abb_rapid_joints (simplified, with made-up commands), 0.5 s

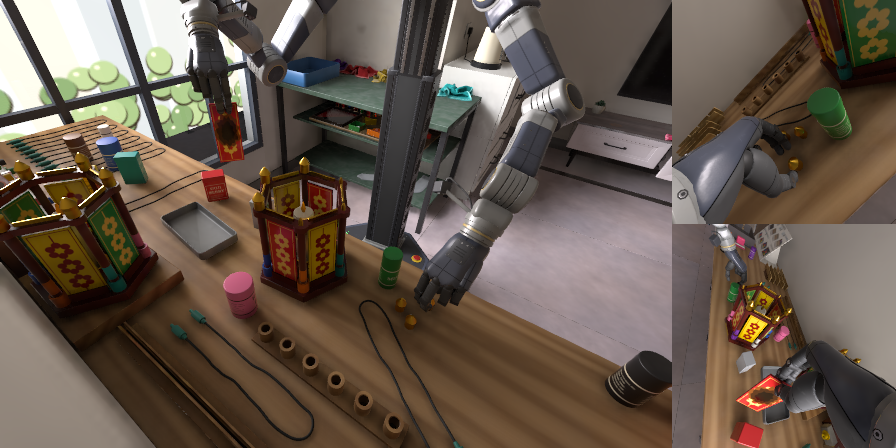R joints 42 46 -34 90 55 -97 -34, 528 -245 1053, 0 0 -100, 70 71 0, 0, tips 15 39 123, 23 50 125, 6 51 125, -10 43 56, -22 42 51. L joints 51 49 -78 56 62 -41 -21, 603 298 821, 0 0 -100, -94 34 -1, 32, tips 15 -23 124, 24 -70 125, 7 -70 126, -10 -40 66, -22 -39 60. Torso joints 667. Base. Camera 1035 294 1307, -69 -34 -64, -47 88 4
T_ROB_R: MoveAbsJ [41.9,46.2,-33.9,89.8,54.6,-96.8,-33.7], v10, fine, tool0;
T_ROB_R: g_MoveTo 0.0;
T_ROB_R: Set_thumb [14.7,38.8,123.2];
T_ROB_R: Set_index [23.4,50.1,125.2];
T_ROB_R: Set_middle [6.1,50.8,124.9];
T_ROB_R: Set_ring [-9.9,42.9,55.6];
T_ROB_R: Set_little [-21.8,41.8,51.1];
T_ROB_L: MoveAbsJ [50.9,48.7,-77.7,56.1,62.3,-40.5,-21.4], v10, fine, tool0;
T_ROB_L: g_MoveTo 31.9;
T_ROB_L: Set_thumb [14.7,-23.0,124.4];
T_ROB_L: Set_index [23.6,-70.0,125.4];
T_ROB_L: Set_middle [6.6,-69.7,125.7];
T_ROB_L: Set_ring [-10.0,-40.0,65.6];
T_ROB_L: Set_little [-21.8,-39.4,59.5];
Set_torso [666.8];
Set_base [0.0,0.0,0.0];

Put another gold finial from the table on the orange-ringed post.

T_ROB_R: Set_thumb [22.8,87.9,87.2];
T_ROB_R: Set_index [13.6,17.3,102.2];
T_ROB_R: Set_middle [3.2,22.9,102.9];
T_ROB_R: Set_ring [-10.0,43.1,55.2];
T_ROB_R: Set_little [-21.2,40.9,51.9];
T_ROB_L: MoveAbsJ [49.5,46.9,-77.0,52.2,63.7,-38.0,-24.9], v50, fine, tool0;
T_ROB_L: g_MoveTo 13.9;
T_ROB_L: Set_thumb [14.8,-31.6,124.4];
T_ROB_L: Set_index [23.6,-60.4,125.5];
T_ROB_L: Set_middle [6.6,-58.1,125.8];
T_ROB_L: Set_ring [-10.0,-40.0,65.8];
T_ROB_L: Set_little [-21.2,-39.4,58.9];
Set_base [0.1,0.1,0.0];
